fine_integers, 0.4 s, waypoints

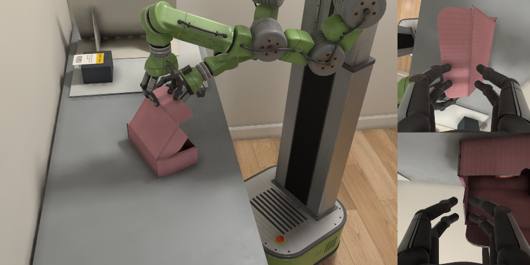R 507 -158 127, 89 -20 -40, 18 98 -7, 19, tips 18 -18 145, 18 17 145, -18 18 145, -18 -18 145. L 538 -84 192, -1 0 -100, 100 -8 -1, 46, tips 18 31 147, 18 -31 147, -18 -31 147, -18 31 147. Base. Camera 1112 911 987, -45 -63 -63, -82 58 0
50654,-15849,12688,1416,19854,-1869,1904,1828,-1808,14518,1842,1696,14478,-1842,1761,14491,-1842,-1814,14544,53817,-8365,19165,-23068,-21292,129,4600,1824,3106,14685,1842,-3094,14681,-1842,-3088,14685,-1842,3073,14676,0,0,0

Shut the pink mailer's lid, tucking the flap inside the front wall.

47237,-17928,13865,1176,20826,-2008,3582,1828,-2716,14710,1842,2660,14715,-1842,2646,14702,-1842,-2690,14695,53712,-8440,19139,-23073,-21299,116,4621,1824,3119,14685,1842,-3072,14687,-1842,-3062,14684,-1842,3024,14674,-3,7,-1
